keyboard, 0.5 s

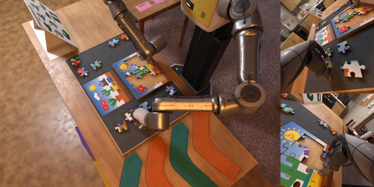R 18 1013 836, -1 100 1, -53 -1 85, 30, tips 14 18 122, 16 83 124, 7 47 80, -11 44 71. L 10 1000 405, -1 100 0, 74 1 -67, 26, tips 15 -22 122, 17 -79 124, 7 -49 68, -11 -47 60. Base. Camera 1896, 0 87 49, 100 0 0

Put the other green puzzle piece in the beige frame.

R> a94 r5 s13 q2 L> a13 w125 q22 x16
